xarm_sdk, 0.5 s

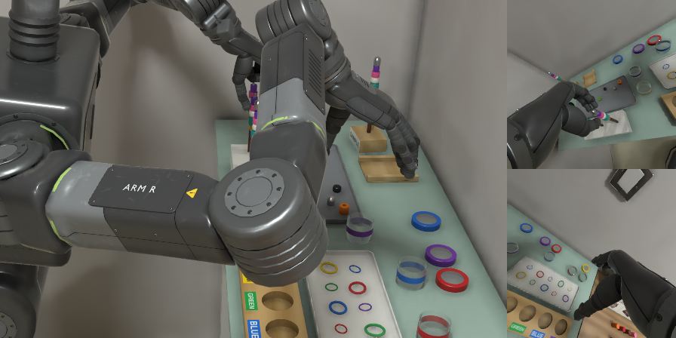R 471 -98 1055, 0 0 -100, 100 0 0, 96, tips 15 -12 123, 21 106 124, 4 106 125, -13 107 122, -28 104 102. L 365 289 964, 0 -1 -100, -97 -23 1, 19, tips 16 -30 124, 24 -64 125, 6 -64 125, -9 -40 65, -21 -39 59. Base. Camera 235 -1071 1584, 8 87 -48, 100 -7 4
right.set_servo_cartesian([470.5, -97.9, 1054.9, -179.9, 0.1, 89.9])
right.set_gripper_position(850)
right.move_thumb(14.9, -12.0, 123.1)
right.move_index(21.1, 105.6, 124.2)
right.move_middle(3.9, 106.3, 125.3)
right.move_ring(-12.6, 106.7, 121.6)
right.move_little(-28.2, 104.4, 102.2)
left.set_servo_cartesian([364.8, 289.0, 963.9, 179.6, -0.5, -76.6])
left.set_gripper_position(169)
left.move_thumb(15.6, -29.8, 124.4)
left.move_index(23.9, -63.7, 125.0)
left.move_middle(6.1, -64.1, 125.2)
left.move_ring(-9.5, -40.3, 65.4)
left.move_little(-21.2, -39.3, 59.5)
base.move(0.0, 0.0, 0.0)

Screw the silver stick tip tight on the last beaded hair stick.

right.set_servo_cartesian([471.3, -98.7, 1054.4, -179.9, 0.1, 89.9])
left.set_servo_cartesian([367.4, 288.1, 963.3, 179.8, 0.2, -15.9])
left.set_gripper_position(116)
left.move_thumb(14.6, -33.8, 124.4)
left.move_index(23.9, -60.6, 125.0)
left.move_middle(6.1, -60.1, 125.2)
left.move_little(-21.2, -39.4, 59.5)
base.move(-0.1, 0.0, 0.0)
